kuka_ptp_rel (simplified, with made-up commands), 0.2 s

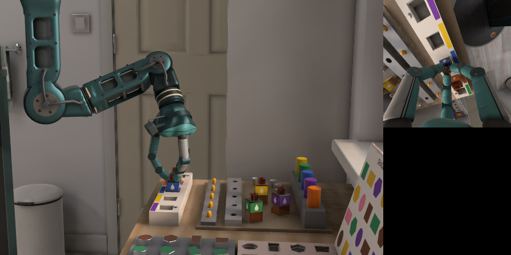R joints -20 -9 120 -39 -98 -115, 344 23 69, 0 0 -100, -56 83 0, 14, tips 0 -16 152, 14 8 152, -13 7 151. Torso joints 704. Base. Camera 471 -1232 422, -7 98 -19, 100 7 0

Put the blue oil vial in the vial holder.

PTP_REL {A1 0.03, A2 0.01, A3 0.05, A4 0.00, A5 -0.04, A6 -0.06}
GRIP(18.9)
SET_thumb({thumb_x 0.0, thumb_y -6.7, thumb_z 2.4})
SET_index({index_x 4.4, index_y 4.2, index_z 1.3})
SET_middle({middle_x -4.7, middle_y 4.4, middle_z 1.7})
